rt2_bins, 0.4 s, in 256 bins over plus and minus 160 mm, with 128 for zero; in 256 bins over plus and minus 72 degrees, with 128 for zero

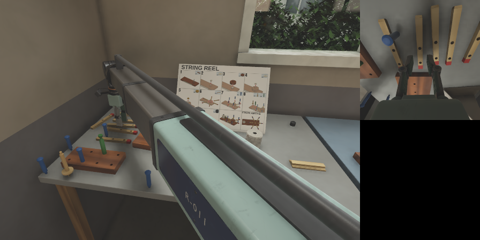R 560 -692 62, 0 0 -100, -9 -100 0, 33. Base. Camera 192 23 494, 13 -86 -49, -99 -15 0

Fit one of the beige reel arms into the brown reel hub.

0 128 129 125 128 128 128 168 128 128 128
